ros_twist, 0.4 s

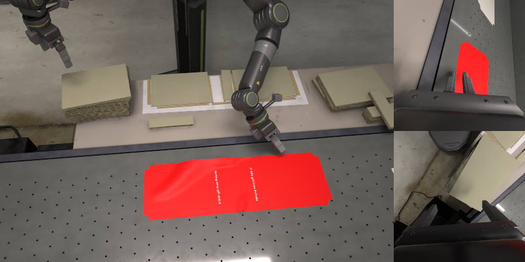R 590 57 230, 0 0 -100, 0 100 0, 110. L 300 752 33, -8 73 -68, 50 61 61, 15. Camera 866 871 919, -42 -35 -84, -64 77 0

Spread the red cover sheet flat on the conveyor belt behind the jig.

right_twist: {linear: {x: 0.000, y: -0.001, z: 0.000}, angular: {x: 0.00, y: 0.00, z: 0.00}}
right_gripper: {position: 0.110}
left_twist: {linear: {x: 0.062, y: -0.201, z: 0.035}, angular: {x: -0.41, y: 0.01, z: -0.13}}
left_gripper: {position: 0.015}
